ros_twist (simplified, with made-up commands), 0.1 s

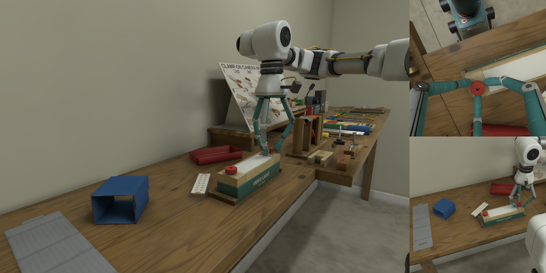R 379 -45 75, 0 0 -100, 75 66 0, 28, tips 0 -20 198, 18 10 199, -18 10 199. Camera 90 526 256, 67 -71 -22, -73 -68 -3

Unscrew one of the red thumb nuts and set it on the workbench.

twist: {linear: {x: 0.000, y: 0.000, z: 0.000}, angular: {x: 0.00, y: 0.00, z: -2.20}}
gripper: {position: 0.030}
thumb: {thumb_x: 0.000, thumb_y: -0.009, thumb_z: 0.001}
index: {index_x: 0.012, index_y: 0.007, index_z: 0.000}
middle: {middle_x: 0.000, middle_y: 0.000, middle_z: 0.000}
